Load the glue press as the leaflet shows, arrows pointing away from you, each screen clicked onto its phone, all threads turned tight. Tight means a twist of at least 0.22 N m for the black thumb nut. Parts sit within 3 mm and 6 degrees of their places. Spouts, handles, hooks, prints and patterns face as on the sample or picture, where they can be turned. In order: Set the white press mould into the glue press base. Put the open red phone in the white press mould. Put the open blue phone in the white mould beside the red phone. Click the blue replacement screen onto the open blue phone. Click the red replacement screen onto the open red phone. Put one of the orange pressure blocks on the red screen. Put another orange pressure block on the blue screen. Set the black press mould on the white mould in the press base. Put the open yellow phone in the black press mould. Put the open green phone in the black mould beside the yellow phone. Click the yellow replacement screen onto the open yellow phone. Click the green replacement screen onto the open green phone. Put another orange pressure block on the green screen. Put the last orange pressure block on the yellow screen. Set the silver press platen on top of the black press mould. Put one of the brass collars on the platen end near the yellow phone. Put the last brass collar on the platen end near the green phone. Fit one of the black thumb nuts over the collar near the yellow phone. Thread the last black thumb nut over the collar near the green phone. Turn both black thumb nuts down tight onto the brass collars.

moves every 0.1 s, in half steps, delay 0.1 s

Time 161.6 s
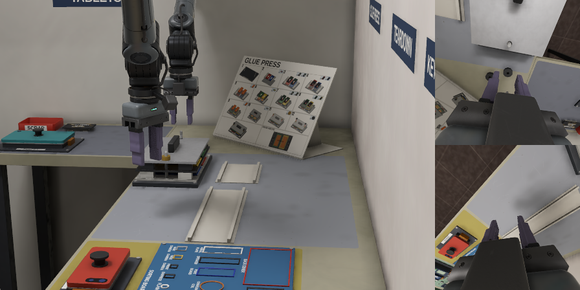C515 R461609626500600500563500578044e463491561 L475619765500600500401500513036e482504835

L510524602
L509530600
L508536588
L507540568
L504534538
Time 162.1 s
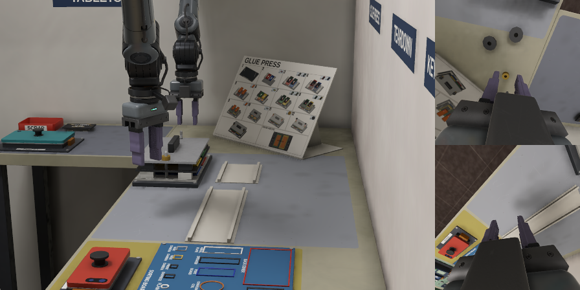C515 R461609626500600500563500578044e463491561 L478628792500600500401500513036e483496839

L501526512
L500514500
hold
L501500502
hold
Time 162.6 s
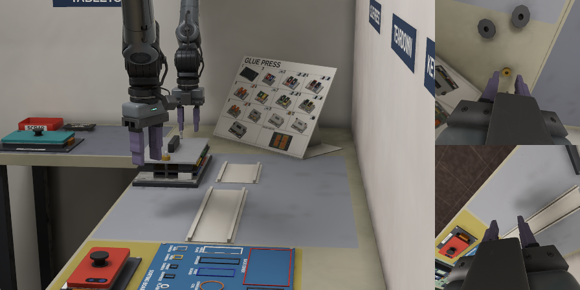C515 R461609626500600500563500578044e463491561 L478632795500600500401500513036e483498838

hold
L500508500
L501518502
L504530502
L504536502
